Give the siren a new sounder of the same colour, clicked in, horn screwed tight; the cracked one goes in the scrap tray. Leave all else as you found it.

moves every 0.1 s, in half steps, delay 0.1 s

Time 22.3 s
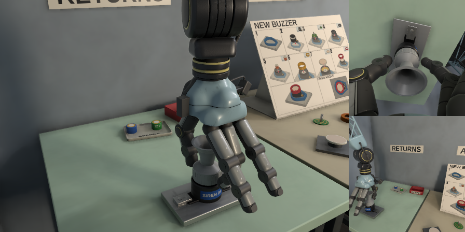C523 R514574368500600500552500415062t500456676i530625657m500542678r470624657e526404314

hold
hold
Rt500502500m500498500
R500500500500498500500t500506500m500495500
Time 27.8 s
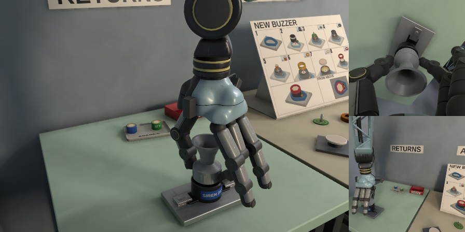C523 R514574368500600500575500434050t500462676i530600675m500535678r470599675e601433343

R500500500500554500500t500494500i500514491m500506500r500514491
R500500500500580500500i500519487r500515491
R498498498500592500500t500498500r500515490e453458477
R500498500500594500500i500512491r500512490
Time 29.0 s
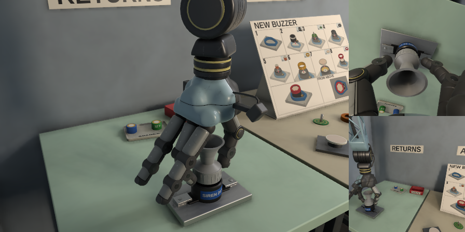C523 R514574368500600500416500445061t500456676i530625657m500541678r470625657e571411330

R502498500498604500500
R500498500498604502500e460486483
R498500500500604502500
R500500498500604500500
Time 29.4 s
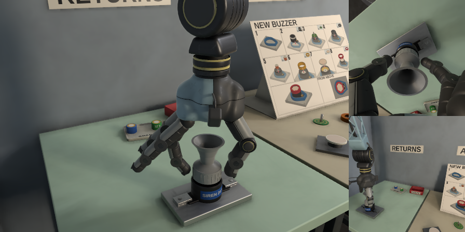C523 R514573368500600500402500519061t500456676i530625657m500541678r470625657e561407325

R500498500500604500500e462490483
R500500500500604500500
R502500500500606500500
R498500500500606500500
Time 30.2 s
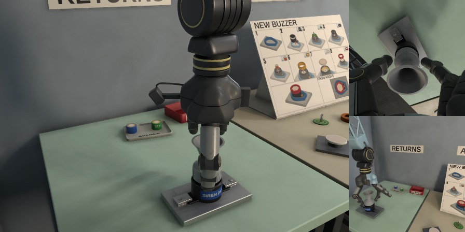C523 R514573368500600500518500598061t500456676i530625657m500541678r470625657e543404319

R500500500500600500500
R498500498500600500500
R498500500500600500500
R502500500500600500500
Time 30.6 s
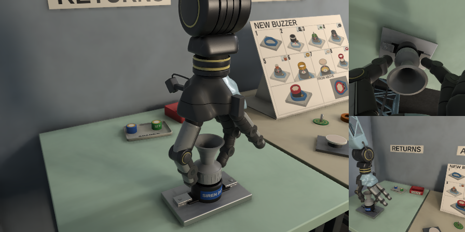C523 R514574368500600500581500559061t500456676i530625657m500541678r470625657e538403317

R500500500500600500500e478500491
R500500500500598500500
R502500500500598500500
R500500500500600500500
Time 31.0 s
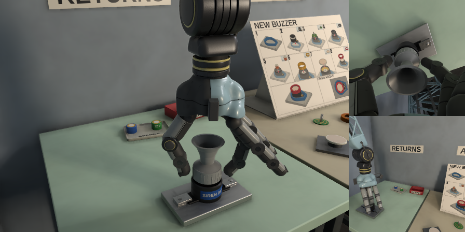C523 R514574368500600500599500489061t500456676i530625657m500541678r470625657e532403315

R498500500500600500500
R500500500500600500500
R500500500500590500500
R500500500500554500500
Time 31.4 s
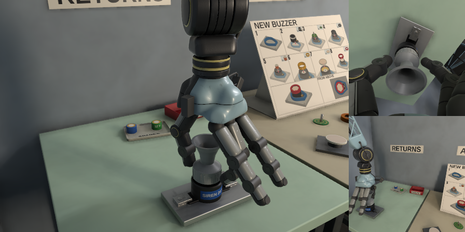C523 R514574368500600500566500425061t500456676i530625657m500541678r470625657e525403313

R500500500500518500500
hold
hold
Rt500502500m500498500
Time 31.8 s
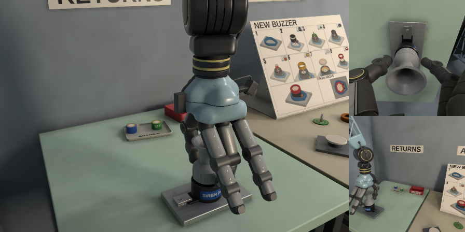C523 R514574368500600500545500411061t500456676i530625657m500541678r470625657e523403312

Rt500506500m500495500
Rt500509500m500492500
R500500500500494500500t500501500m500499500e494500498
R500498500500458500500t500507499i500497502m500489498r500498501e504498502
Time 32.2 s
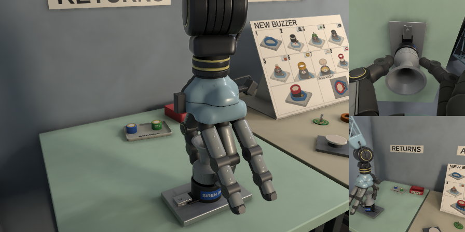C523 R514574368500600500546500411051t500462676i530625657m500536678r470625657e523403312

R500498500500420500500t500517495i500493506m500475492r500495504
R502500500500402500500t500528491i500493506m500460485r500493506
R502498500500398500500t500529490i500492506m500459483r500492506
R502498500500396500500t500530490i500492506m500457483r500492506
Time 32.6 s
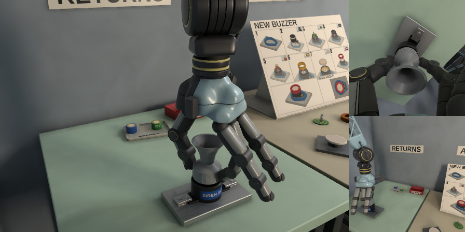C523 R514574368500600500587500450046t500463675i530618662m500533677r470619662e526403313

R500498502500398500500i500492506r500492506
R500498502500398500500i500492505r500492505
R500498500502398500500i500492505r500492505
R500498500502398500500i500492505m500457482r500492505
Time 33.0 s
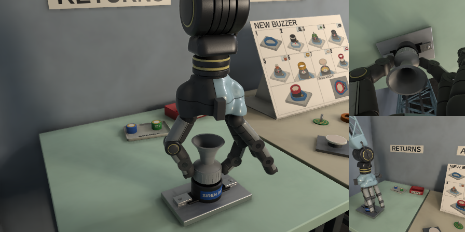C523 R514574368500600500597500524046t500464675i530608670m500533677r470609669e532403315

R500498500500398500500i500492505r500492505
R500498500498398500500r500492504e536502511
R500496500500398500500
R500496500500398500500
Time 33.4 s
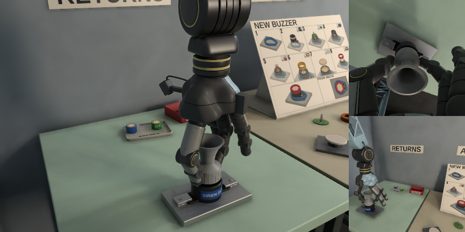C523 R514573368500600500554500584046t500464675i530600675m500533677r470599675e538403317

R498498500500398500500r500497501
R498498500500398500500
R498496500500398500500e538504511
R498496498500398500500
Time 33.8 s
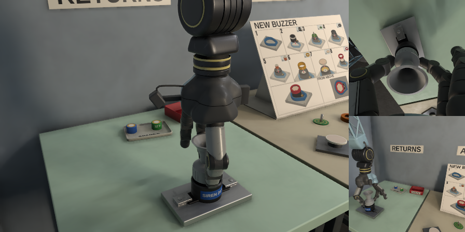C523 R514573368500600500481500598046t500464675i530599675m500534677r470595676e544404319

R498496498500398500500
R498496498500398500500
R498496498500398500500
R500498498500398500500
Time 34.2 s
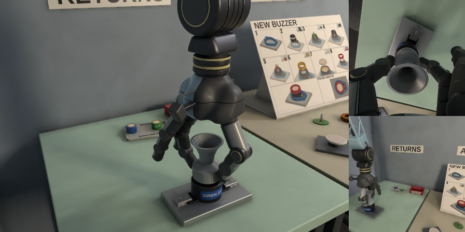C523 R514573368500600500419500558046t500464675i530599675m500534677r470595676e552405321

R500500498500398498500e544512517
R502500500500398498500
R502500500500396500500
R500500500500394500500
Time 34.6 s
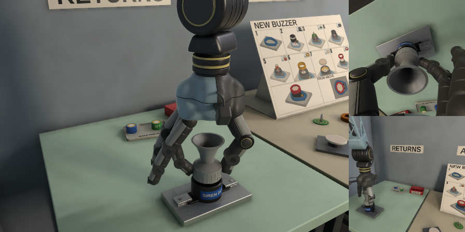C523 R514573368500600500401500486046t500464675i530599675m500534677r470595676e561407324

R500500500500394500500
R500500500500394500500
R500500500500396500500e559528524
R500498500500398500500
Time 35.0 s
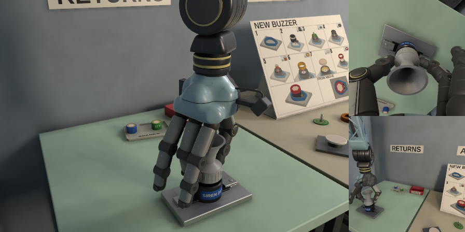C523 R514573368500600500440500420046t500464675i530599675m500534677r470595676e571411329

R500498500500400500500
R500500500502400500500e559536526
R500500500502400500500
R500500500500402500500
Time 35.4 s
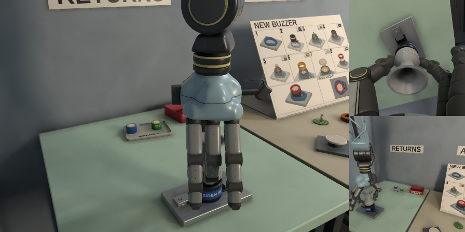C523 R514572368500600500511500401046t500464675i530599675m500534677r470595676e584418334

R500500500500406498500
R500500500500408498500e551546525
R500500498500434500500
hold
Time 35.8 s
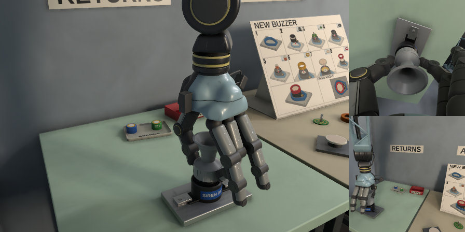C523 R514572368500600500572500430046t500464675i530599675m500534677r470595676e596427339

R498500500500496500500
hold
hold
R496484500500504500500
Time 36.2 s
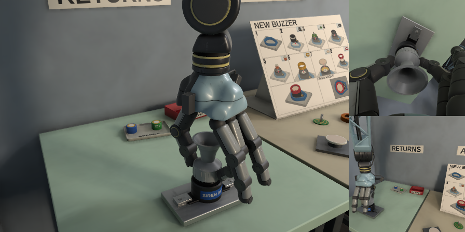C523 R514572368500600500576500435046t500464675i530599675m500534677r470595676e598429340

R488466500500508500500
R458462503500520500500e490500508
R420474508500534500500e463512543
R392488513500542500500e448534573
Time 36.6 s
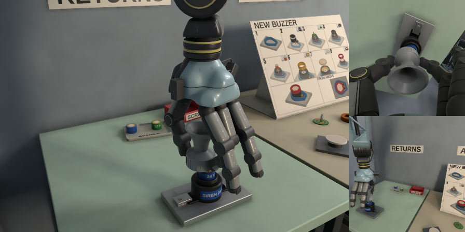C523 R508566368500600500568500427045t500464675i530599675m500533677r470595676e597427339

R384496513500544500500e452562593
R388502513500544502500e444562590
R394506513500542502500e420532564
R398516509500542500500e403512545
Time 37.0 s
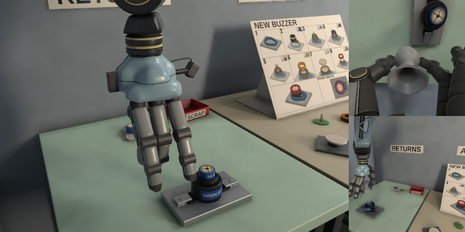C523 R484566371500600500541500409045t500464675i530599675m500533677r470595676e586438357

R412542508500542500500e401514541
R432566508500540502500e413524540
R462576505502530502500e437530536
R488572500502518502500
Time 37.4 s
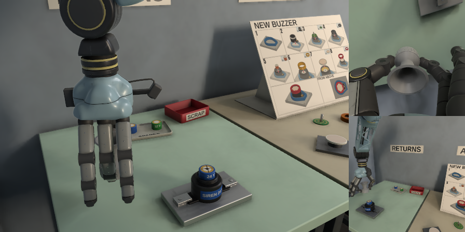C523 R467576373501600499513499401045t500464675i530599675m500533677r470595676e565442366

R500556500
R502536500500502502500
hold
R502504500
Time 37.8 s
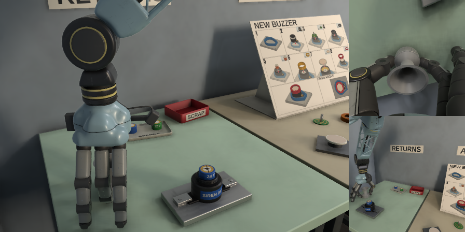C523 R466586373500600500507500400045t500464675i530599675m500533677r470595676e559447371

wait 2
Rt500519495m500470490
Rt500505499m500492499
Rt500499500m500500501
Rm500501500
Rt500499500
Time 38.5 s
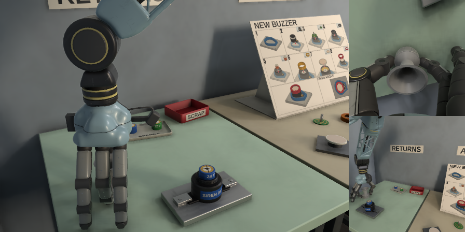C523 R467586373500600499507500400050t500462675i530599675m500535678r470595676e559447371

hold
R500500500t500497500m500503500
R500496500t500492500i500511494m500508500r500512494
R500482500t500489500i500518488m500511500r500520489
R500462500t500493500i500517488m500507500r500520488
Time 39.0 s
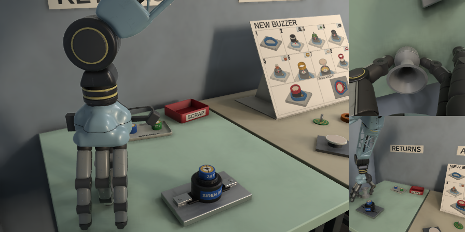C523 R467586373500600500507500400059t500458676i530606672m500540678r470602673e559447371

R500434500i500508493r500516489e521468473
R504414500500504500500i500507494r500511491e529458461
R530414497500524500500r500507494e543444447
R558430494498548500500r500503497e552434431
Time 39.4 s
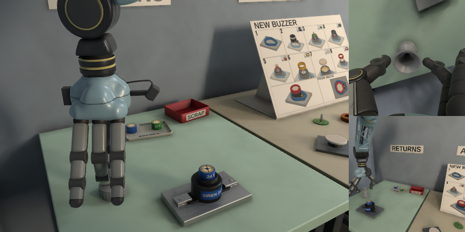C523 R467571373500600500504500400069t500453675i530613667m500545678r470621660e563440366

R590458490496568500500r500505496e558432420
R608484487496578500500e558436414
R618496489496584500500r500503497e554440411
R618500489496584502500e548444409
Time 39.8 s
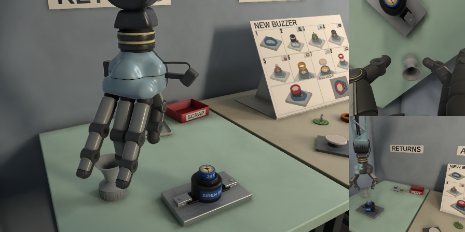C523 R487564371499600499455498411069t500453675i530613667m500545678r470625657e575426349

R608500489498576502500e538450413
R596500489498568500500
R576502492498554500500
R554502495498538500500
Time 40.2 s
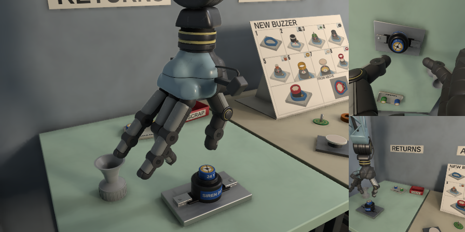C523 R509564369497600499415496448069t500453675i530613667m500545678r470625657e583415330

R528502497498520500500
R510500500
hold
hold
